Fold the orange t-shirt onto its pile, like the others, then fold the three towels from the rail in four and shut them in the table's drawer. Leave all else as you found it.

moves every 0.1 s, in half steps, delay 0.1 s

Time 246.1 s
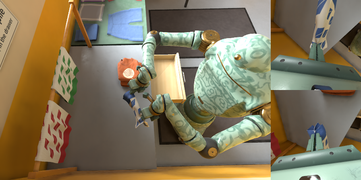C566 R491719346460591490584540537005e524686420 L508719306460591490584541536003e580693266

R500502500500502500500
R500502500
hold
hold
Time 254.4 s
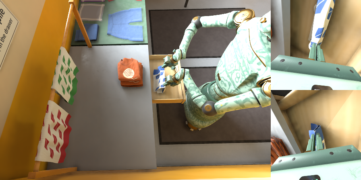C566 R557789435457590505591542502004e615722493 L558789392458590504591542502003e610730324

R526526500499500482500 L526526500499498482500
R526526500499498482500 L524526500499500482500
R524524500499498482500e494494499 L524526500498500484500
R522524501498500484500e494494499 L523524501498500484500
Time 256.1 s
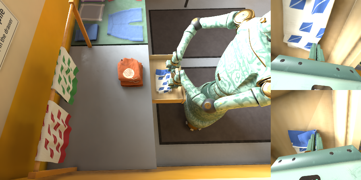C566 R571800435489599503599511503004e614723491 L572800393489599503599511502003e612732329

hold
R502502501500500500510 L503504499500500500510
R505502502502500501511 L506504501502500501513
R506502501501500498500 L508502501501500498500
R506502501500500496500 L506502501500500496500
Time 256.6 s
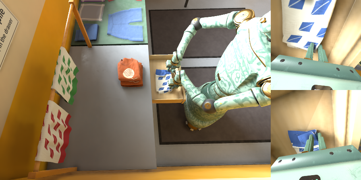C566 R572801436489599504599511503015e614723491 L573801393489599504599511502016e612733328

R504502500500500496500 L504502502500500496500
R504502500500500496500 L504502500500500496500
R509502500500500496500 L509502500500500496500
R513502501502500496500 L513504499500500496500
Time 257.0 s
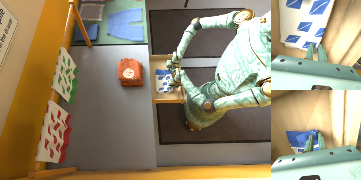C566 R573801436493600503600507503015e614723491 L574801393493600503600507502016e612733329

R517504501502500495500 L517504501502500496500
R518504499500500496500 L517504501502500496500
R515502500499500497500 L515502500
R514502502 L514502502
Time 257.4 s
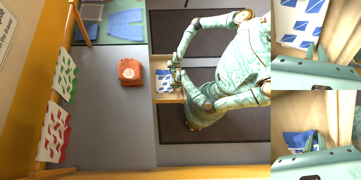C566 R576801436496600504600504503015e614723491 L577801393496600504600504502016e613733328

R511498500 L511498500
R507490499 L506490501
R503472499500500504500 L503474499499500502500
R500456500501500507500 L500456500499500506500
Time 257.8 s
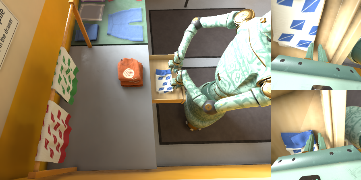C566 R578799436496600504600504503015e615722493 L579799393496600504600504502016e612733326

R495444502500500511500 L494442499500500511500
R491438500499500513500 L489438500499500513500
R489444500499500513500 L489444500499498513500
R490456498499500513500 L488456501501500513500
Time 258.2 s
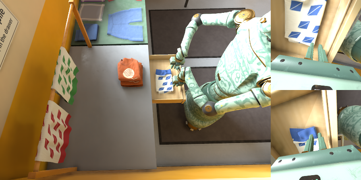C566 R577786436487599503599513503015e614716498 L578786393487599503599513503016e609729323

R494476499 L493476501500500509500
R497492501501500503500
hold
hold
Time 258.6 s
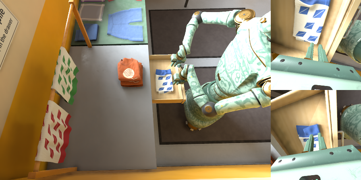C566 R575781436482598503598518502015e614715498 L576781393482598503598518503016e609728322

R509498504499500506500 L495494496499500502500
R518492508498500514497 L489484491498500504503
R525490513498500519500 L486480487499500506500
R529492515497500521500 L485478485499500506500
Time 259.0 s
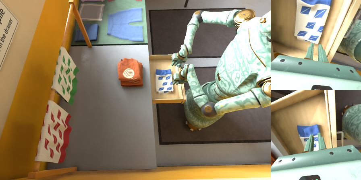C566 R578780437475597502597525502012e618715502 L575779391480598503598520503019e608727321

R530492515498500525500 L481474483499500508500
R534494517497498527500 L478470481499500508503
R537498516496498529500 L478468480499500508500
R539500515497500531496 L477466479499500508500
